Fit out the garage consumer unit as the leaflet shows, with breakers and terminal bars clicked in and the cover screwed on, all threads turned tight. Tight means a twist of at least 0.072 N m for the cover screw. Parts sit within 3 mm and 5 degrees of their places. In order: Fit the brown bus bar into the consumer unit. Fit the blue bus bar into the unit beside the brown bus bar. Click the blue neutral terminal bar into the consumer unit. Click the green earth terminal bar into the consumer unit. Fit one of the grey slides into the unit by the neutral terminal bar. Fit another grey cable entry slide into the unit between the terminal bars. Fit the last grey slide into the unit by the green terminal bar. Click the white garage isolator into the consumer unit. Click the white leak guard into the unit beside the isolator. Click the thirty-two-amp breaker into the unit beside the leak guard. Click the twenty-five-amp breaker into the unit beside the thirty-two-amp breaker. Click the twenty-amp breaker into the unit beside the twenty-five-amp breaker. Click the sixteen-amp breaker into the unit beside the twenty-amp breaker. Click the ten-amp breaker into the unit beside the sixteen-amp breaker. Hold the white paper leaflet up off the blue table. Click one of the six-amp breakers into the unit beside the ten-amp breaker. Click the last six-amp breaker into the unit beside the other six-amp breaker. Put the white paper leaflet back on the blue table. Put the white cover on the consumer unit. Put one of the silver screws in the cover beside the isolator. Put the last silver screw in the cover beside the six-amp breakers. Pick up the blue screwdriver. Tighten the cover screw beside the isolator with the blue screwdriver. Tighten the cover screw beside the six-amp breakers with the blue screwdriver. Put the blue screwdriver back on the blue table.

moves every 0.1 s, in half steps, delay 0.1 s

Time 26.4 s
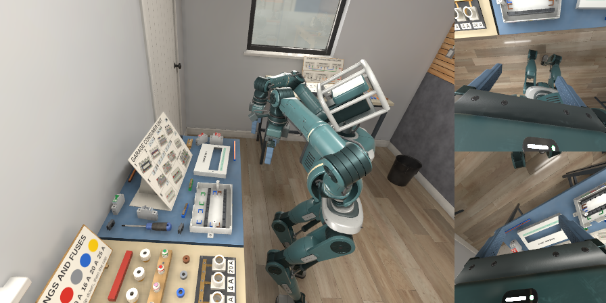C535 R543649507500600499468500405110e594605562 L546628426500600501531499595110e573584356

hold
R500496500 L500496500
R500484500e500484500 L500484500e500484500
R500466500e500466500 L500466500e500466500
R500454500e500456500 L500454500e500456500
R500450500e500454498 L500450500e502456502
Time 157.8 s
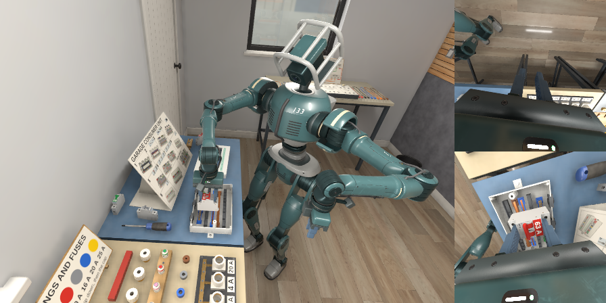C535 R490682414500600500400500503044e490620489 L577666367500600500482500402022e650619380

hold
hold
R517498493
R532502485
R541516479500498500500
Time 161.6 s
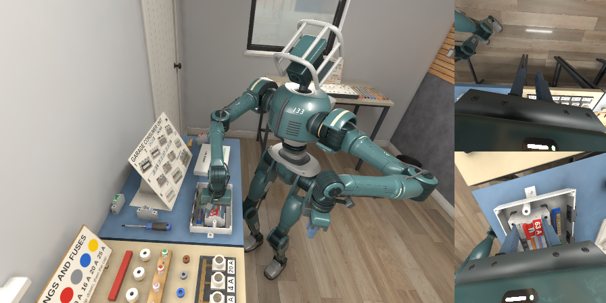C535 R498698408499600500400499503044e499629482 L577666367500600500482500402022e650619380

hold
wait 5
R500500500500500500510
hold
hold
hold
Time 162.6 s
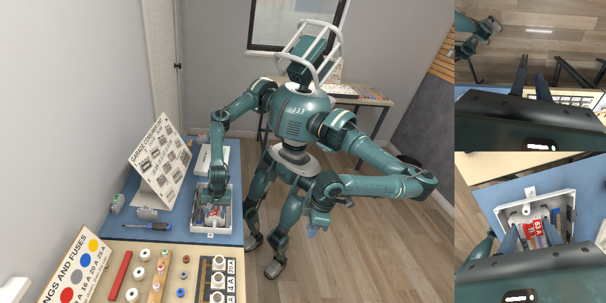C535 R498698408499600500400499503054e499629481 L577666367500600500482500402022e650619380

R500496500
R502480500
R502462502502500498509
R501440504
R502422510500500500500
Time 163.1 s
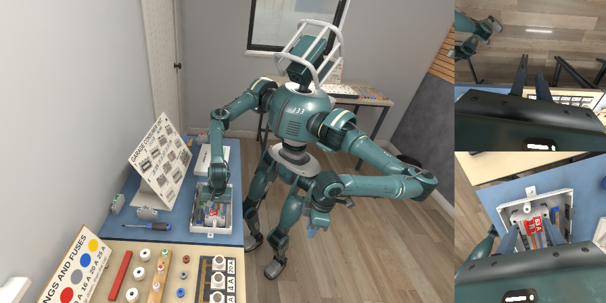C535 R498690408500600501400500503063e498624482 L577666367500600500482500402022e650619380

R508406525500504502500
R513400545500508500500
R519410568500512500500
R524428587500516500500
R523446600502518500500
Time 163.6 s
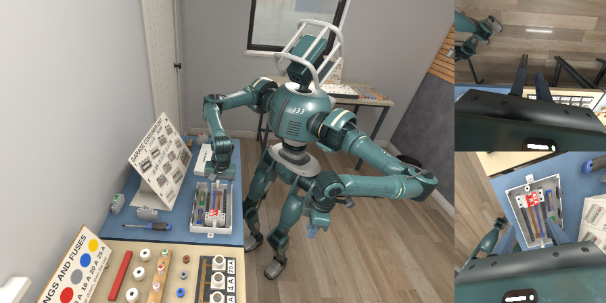C535 R503666423499600500401499512063e485610496 L577666367500600500482500402022e650619380

R521462608502520500500
R517474613502522500500
R514484617502522498500
R510494618500524498500
R504500619500524500500
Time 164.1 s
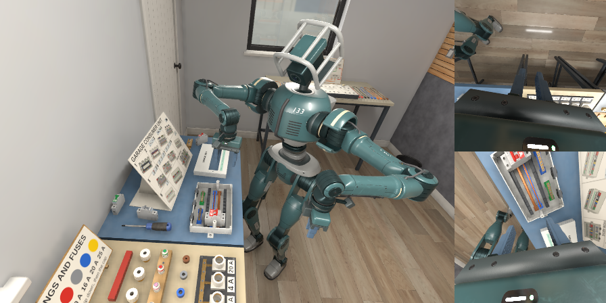C535 R507659453500600500405500532063e474606521 L577666367500600500482500402022e650619380

R496502620502526500500
R490502617502526500500
R481502616502526500500e500502621
R473502615502528498500
R465502613502528498500
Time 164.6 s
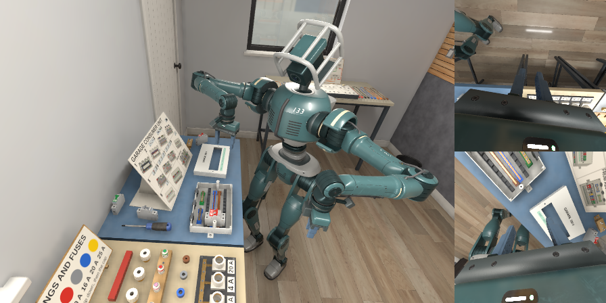C535 R504659483499600500414499552063e472607555 L577666367500600500482500402022e650618380

R458502610502528500500
R447502605502528500500
R439500600500528500500
R430500596500528500500
R423502589502528500500
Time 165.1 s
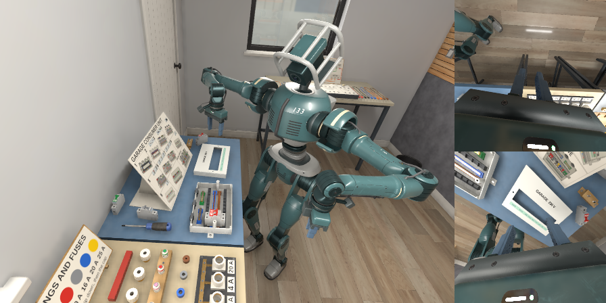C535 R490658511500600499431500572063e487614589 L577666367500600500482500402022e650618380

R415502582502528500500
R409500577502528500500
R405500569500526500500
R401500564500526500500
R396502559500524500500
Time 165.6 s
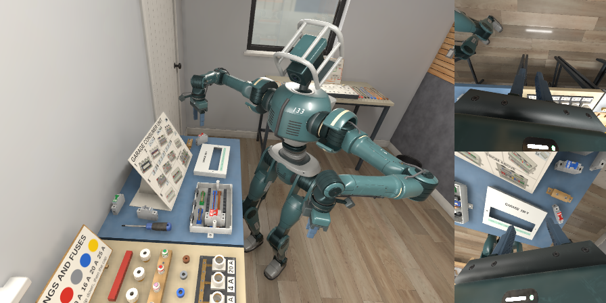C535 R462659534501600500454501589063e497618599 L577666367500600500482500402022e650618380

R393508553500524502500
R392516547500522502500
R391526541500522502500
R394540534500520502500
R399554530500518500500
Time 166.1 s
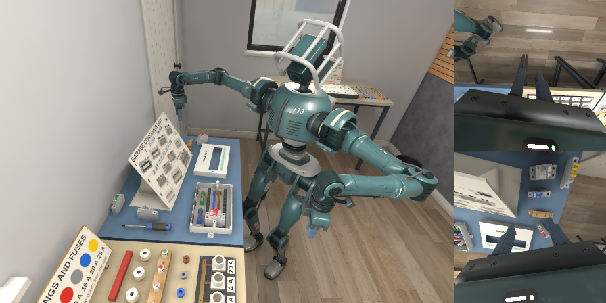C535 R436663546500600499472501596063e491617594 L577666367500600500482500402022e650618380

R410574522502516500500
R425588515502512502500e465502457 Le500500498
R449588510500508502500e475504467
R470578505e484510478
R486564502500502502500
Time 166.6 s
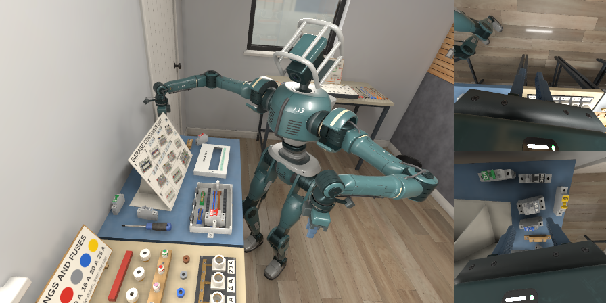C535 R417683552501600500484500599063e483619584 L577666367500600500482500402022e650619380

R494540499
R498520498
hold
hold
R500504500
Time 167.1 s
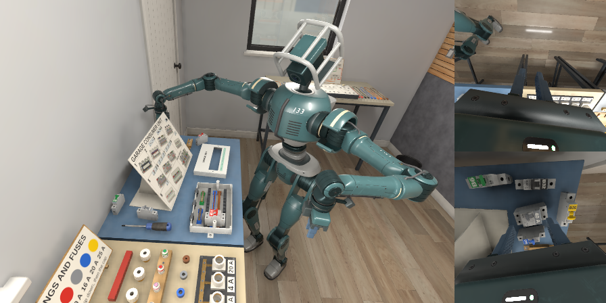C535 R416691551500600500484500599063e482621583 L577666367500600500482500402022e650619380

R500520502
R501536504502500500500
R500544502
R500542500
R500530500
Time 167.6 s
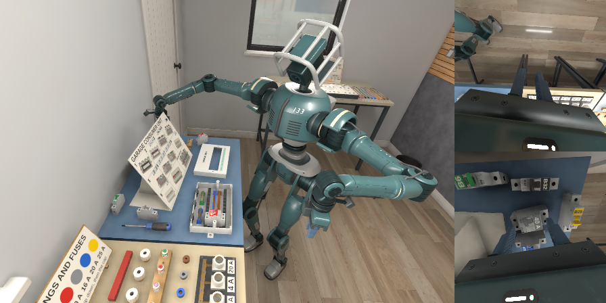C535 R416701552500600501484499599063e481623581 L577666367500600500482500402022e650619380

R500516500
R500506500
hold
hold
R500500500500500500460
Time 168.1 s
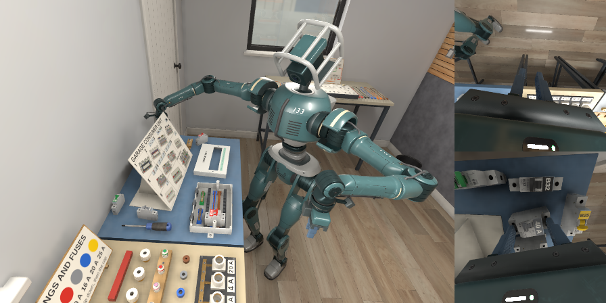C535 R416702552500600501484499599063e481624581 L577666367500600500482500402022e650619380

R500500500500500500460
R500500500500500500460
R500500500500500500460
R500500500500500500490
R500500500500500500490
R500500500500500500490
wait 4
R500484500
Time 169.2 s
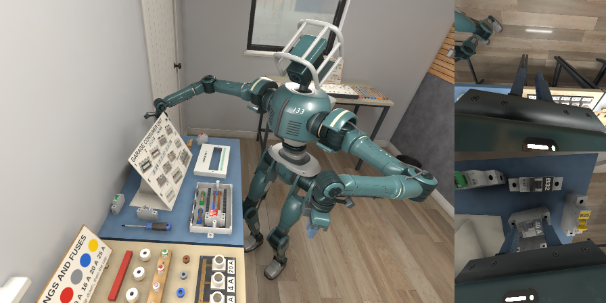C535 R416702552500600501484499599044e481624581 L577666367500600500482500402022e650619380

R500466500
R500440500
R502418498
R506398499
R516386498500498500500
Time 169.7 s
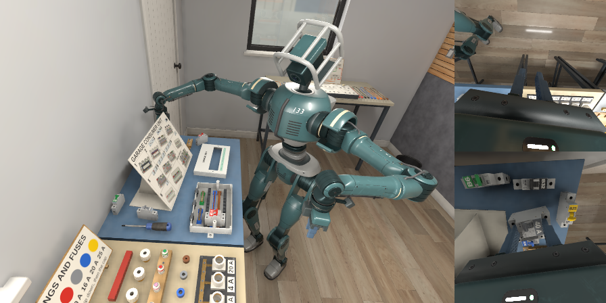C535 R416687552500600501484499599044e483619584 L577666367500600500482500402022e650619380

R539390492500494500500
R563406486500488500500
R584430483500484500500
R602454476500482500500
R613474469500478498500
